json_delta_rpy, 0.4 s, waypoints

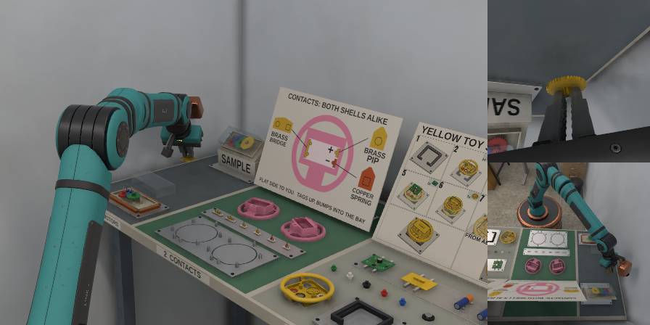R 782 738 860, 44 45 -78, -71 70 0, 8. Camera -145 -917 1513, 53 78 -34, 83 -56 1

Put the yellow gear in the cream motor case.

{"arm": {"position": {"x": -38.3, "y": -25.9, "z": 24.2}, "rotation": {"roll": 0.0, "pitch": 0.0, "yaw": 0.8}, "grip": 0.00}}
